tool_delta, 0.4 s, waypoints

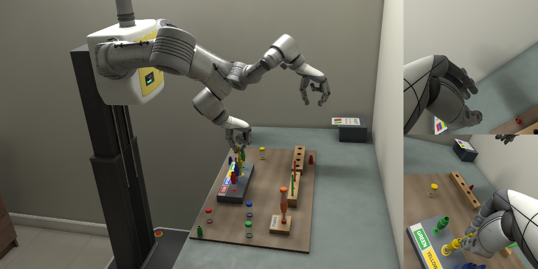R 73 645 1245, 0 100 0, 97 0 24, 0, tips 17 40 134, 17 61 136, 7 47 78, -11 43 69. L 370 536 1366, 0 100 0, -96 0 28, 30, tips 15 -28 134, 26 -73 135, 7 -74 135, -11 -44 71. Camera 793, -4 42 91, 100 10 0

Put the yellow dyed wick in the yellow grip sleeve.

R500501509500500500501t500498500i500502500m500500500r500500500 L500500500500500500499t500499500i500501500m500501500r500500499
